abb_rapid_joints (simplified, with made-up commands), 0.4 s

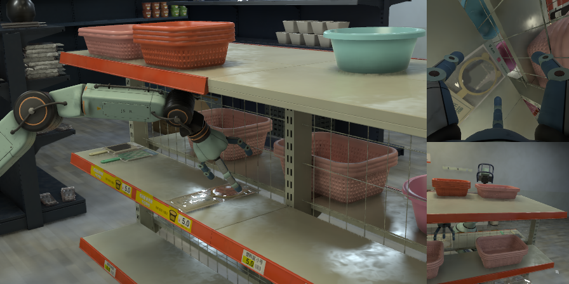R joints 81 38 57 40 55 14, 240 -711 59, 43 -44 -79, -35 -89 30, 128, tips 0 -72 146, 62 36 147, -62 36 147. Torso joints 65. Camera -1201 -925 534, 95 17 -26, 17 -98 -4
MoveAbsJ [81.2,37.9,56.7,40.3,54.7,13.5], v10, fine, tool0;
g_MoveTo 127.6;
Set_thumb [0.0,-72.2,146.3];
Set_index [62.1,35.7,146.5];
Set_middle [-62.0,35.8,146.8];
Set_torso [65.1];

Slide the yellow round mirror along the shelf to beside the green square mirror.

MoveAbsJ [81.0,37.7,57.7,40.6,53.7,13.0], v10, fine, tool0;
Set_index [62.0,35.4,146.5];
Set_middle [-62.4,35.9,146.7];
